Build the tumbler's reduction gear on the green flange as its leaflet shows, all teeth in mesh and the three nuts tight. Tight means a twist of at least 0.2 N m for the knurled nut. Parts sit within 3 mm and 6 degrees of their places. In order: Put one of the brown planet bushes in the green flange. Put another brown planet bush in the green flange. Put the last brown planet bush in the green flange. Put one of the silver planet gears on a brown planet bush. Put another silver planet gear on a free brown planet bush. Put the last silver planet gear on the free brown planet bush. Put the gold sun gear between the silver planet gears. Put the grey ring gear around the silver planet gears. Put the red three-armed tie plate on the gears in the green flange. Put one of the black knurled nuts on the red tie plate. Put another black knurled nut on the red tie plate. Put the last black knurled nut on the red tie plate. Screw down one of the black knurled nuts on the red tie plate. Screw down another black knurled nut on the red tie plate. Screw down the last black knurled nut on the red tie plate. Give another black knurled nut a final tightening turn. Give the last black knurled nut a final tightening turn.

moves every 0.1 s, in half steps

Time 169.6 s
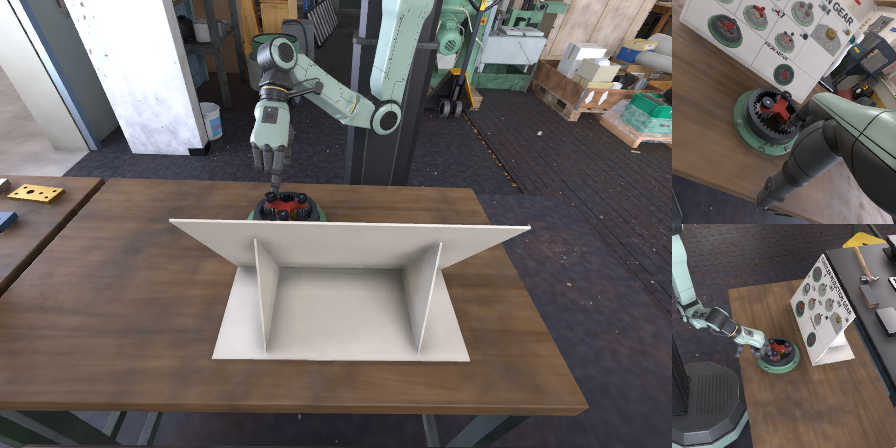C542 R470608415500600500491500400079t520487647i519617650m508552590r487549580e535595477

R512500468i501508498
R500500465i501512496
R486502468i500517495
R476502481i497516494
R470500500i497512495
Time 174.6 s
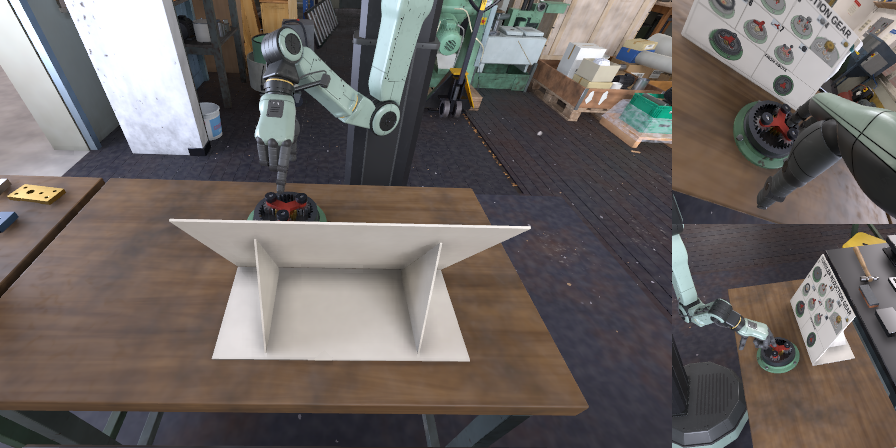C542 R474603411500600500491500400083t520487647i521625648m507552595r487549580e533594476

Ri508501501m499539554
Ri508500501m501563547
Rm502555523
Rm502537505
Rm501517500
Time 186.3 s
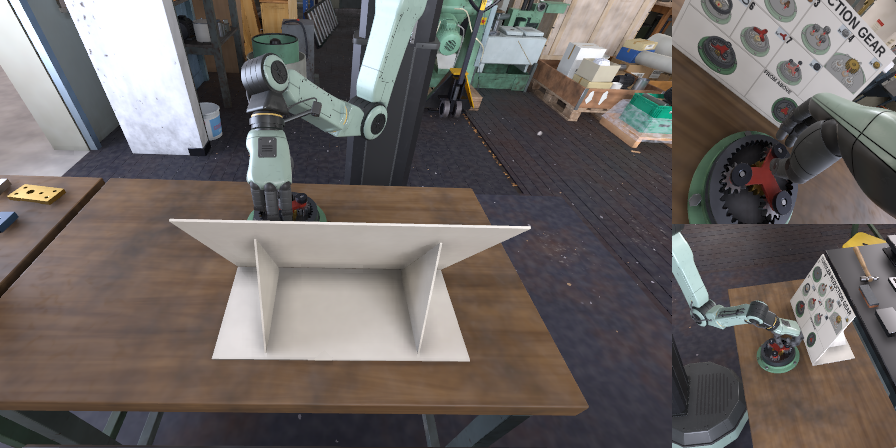C542 R475608379500600500509500400030t520532649i531582650m508580650r487549580e522591461

R500504500t500505500i500496500m500494500
Rt500504500i500496500m500494500
Rt500499500i500496500m500494500
Ri500496500m500494500
Ri500496500m500499499
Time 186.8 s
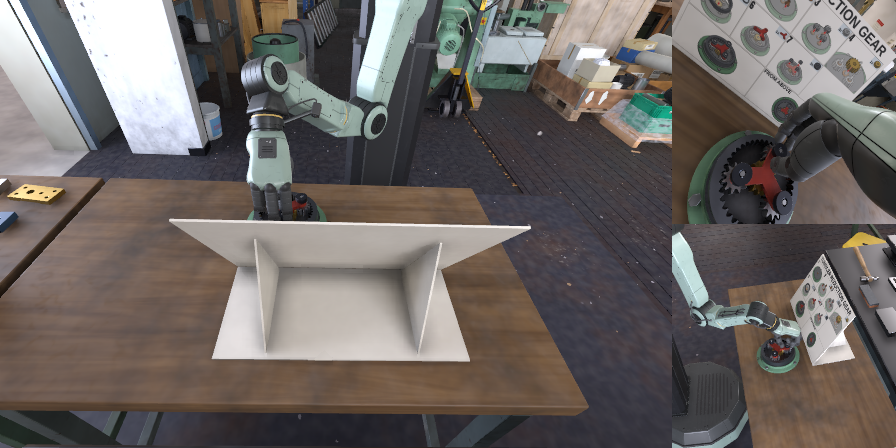C542 R475608379500600500509500400022t519533649i531575650m508573651r487549580e522591461

Ri500496500
R499500502500506500500i500495500m500501499
R500500500498518499500t500503500i500499500m500498500
R502500501500526500500t501514497i499495498m500493498r500500498
R502500501499528502500t502524493i498490496m499488495r500500496
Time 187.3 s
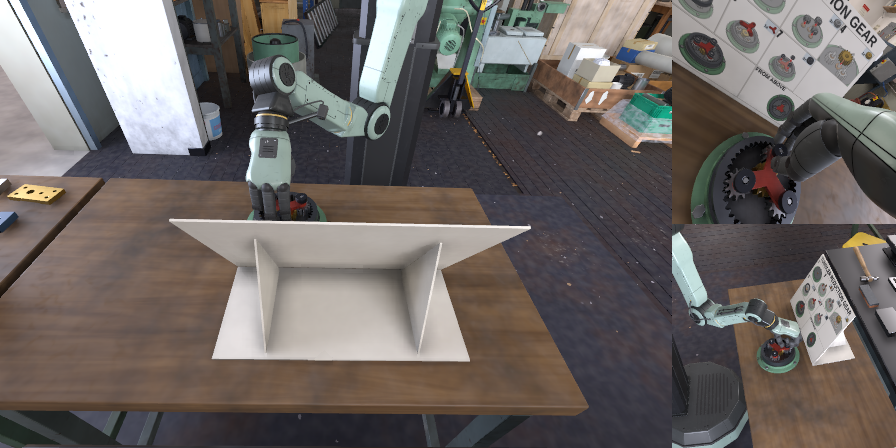C542 R475608379500600500494500400019t519535649i531573650m508573650r487549579e524592463

R500500500499528502500t503529490i498487495m499485493
R500498500500528500500t503524492i498489496m499488494r500500496
R500498500500528500500t504521494i498490497m500488496r500500497
R498498499500528500500t505519494i498491497m500489496r500500497
R498498499500528500500t506521494r500501497
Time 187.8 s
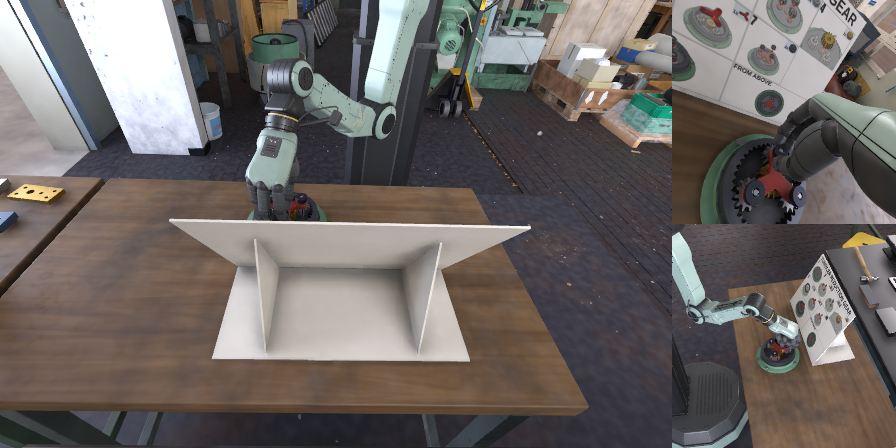C542 R475608379501600500467500405016t517536648i531571649m508572650r487549573e529593466

R500498500499530502500t506524492i498490496m499487494r500501497
R500498500499530502500t507527491i498489496m499486493r500501497
R500498500500528500500t508528490i497488496m499485493r500501497
R500498500500528500500r500501497
R500498500500528500500
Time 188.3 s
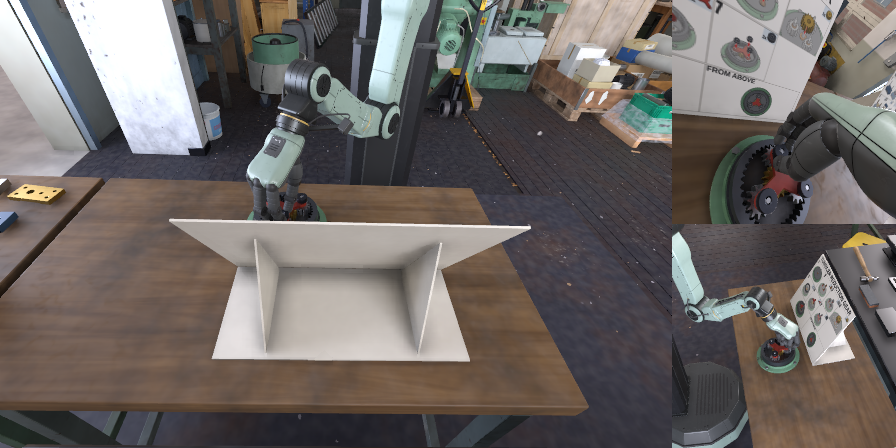C542 R476608379500600499443500418016t516537648i531571649m508572650r486551568e532594467

R500498500502528501500
R500498500502528501500
R498498499500530500500
R500498500500530500500t511528490r500501499
R500498500500528500500
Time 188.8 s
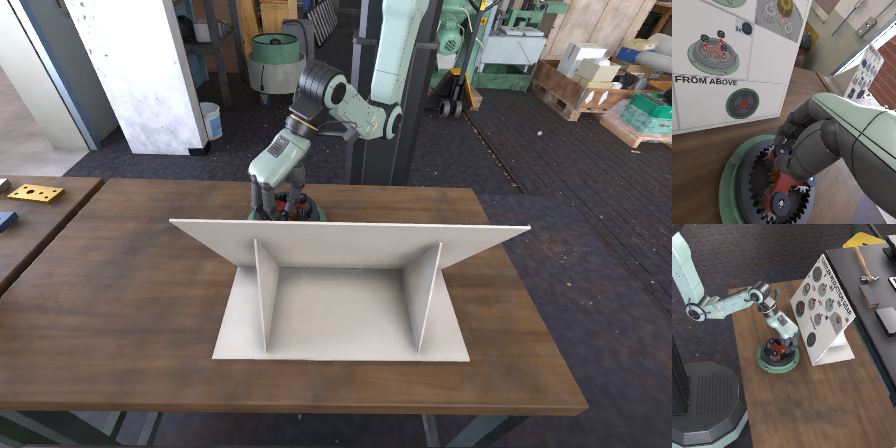C542 R476608379500600500423500436016t515537648i531570649m508573650r486551567e534594466

R498500499500528500500
R500498500500530500500
R500498500502530501500t513528490m499484492
R498500499502530501500
R497498501500530500500
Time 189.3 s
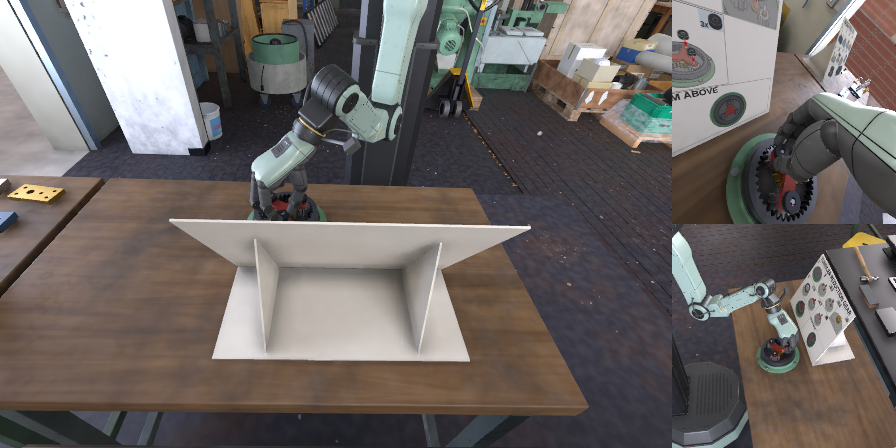C542 R476608379500600500409500459016t515536648i530569649m508573650r486552567e534593463

R499498502500522500500
hold
Rt515529490i498490496m499482492
hold
Rt514527491i498491496m499483492
Rt507514497i499496499m499492497
Rt499500500i499500500m500499500
Rt500499500i500501500m500501500
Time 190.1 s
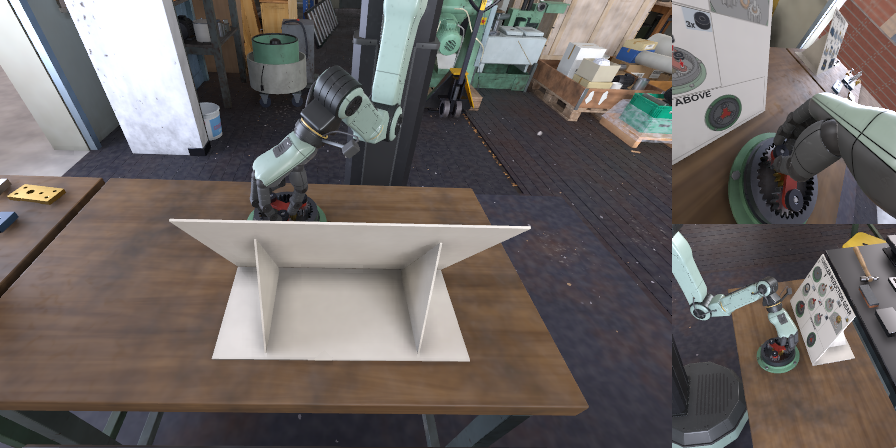C542 R475608379500600500406500465017t514535648i531570649m508574651r486552567e534593462

R499498502501502498500
Rt501500500i500501500m500501500
Rt501499500i499501500m500501500
Rt501496500i499506500m500506500r500499501
Rt504493500i500511500m500508499r500498506
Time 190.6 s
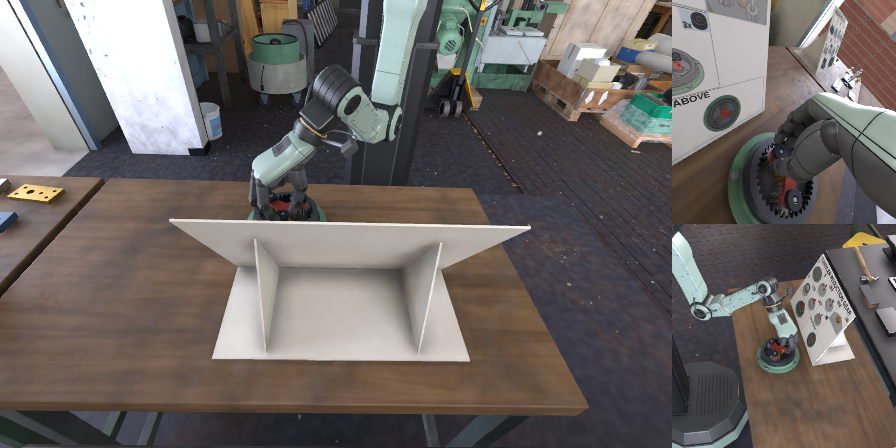C542 R475608379500600500406500466023t515533648i531574650m508576651r486552567e534593462

Rt504495500i500512500m500506499r500497509
Rt503499500i500506500r500498509
Ri500501500r500499506
R502490501500496500500t501501500r500500504
R502476501500492500500t501501500
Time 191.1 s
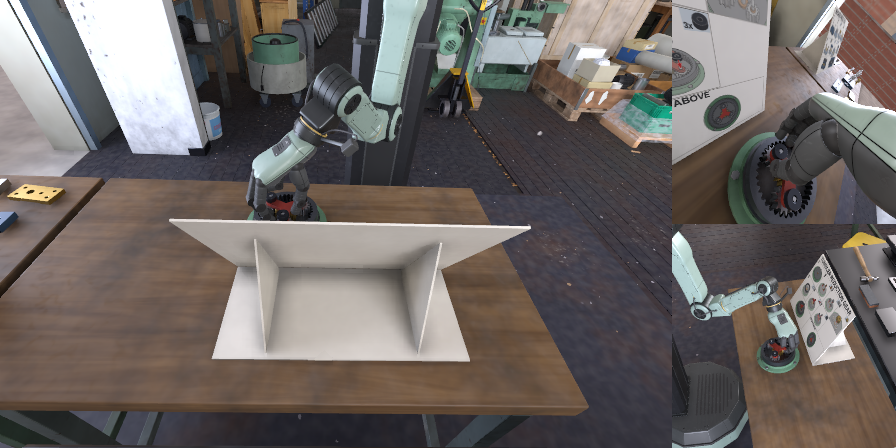C542 R476607379500600500407500464035t518529648i531583650m508582650r487548578e534593462

R504476506500482500500
R506488511500470500500r500500501
R507498514500464500500
R507498514500464500500
R506498516500464500500
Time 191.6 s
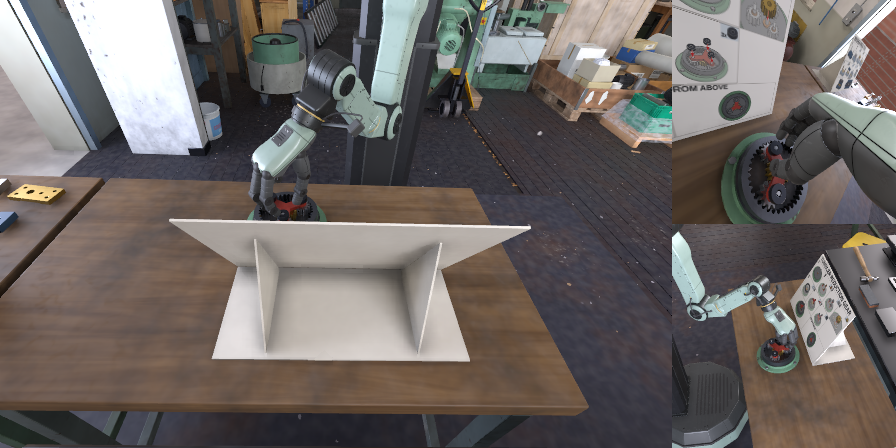C542 R477604382500600500420500441034t519530648i531583650m508582650r487549580e534593466

R507500514500464500500
R507500514500464500500
R507500514498464499500
R507498514498464499500
R507500514500464500500
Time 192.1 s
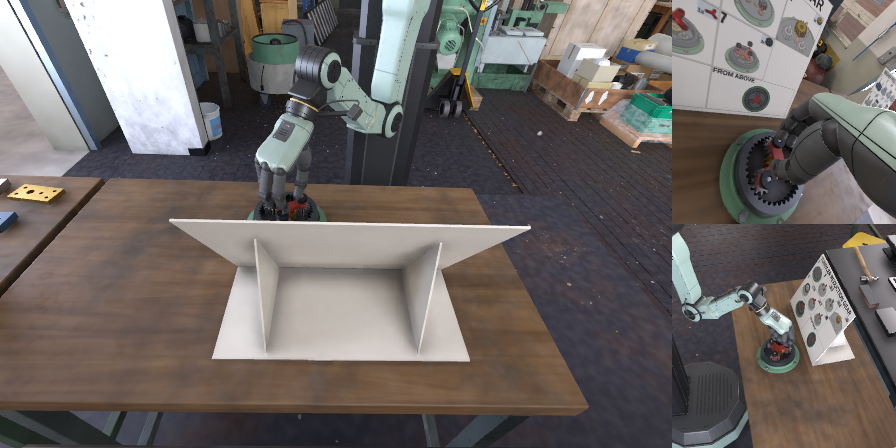C542 R479603386500600500445500416034t519530648i531583650m508582650r487549580e535594471

R507502514500464500500
R507500514501464498500
R507500514501464498500
R507500514500462500500
R507500514500462500500
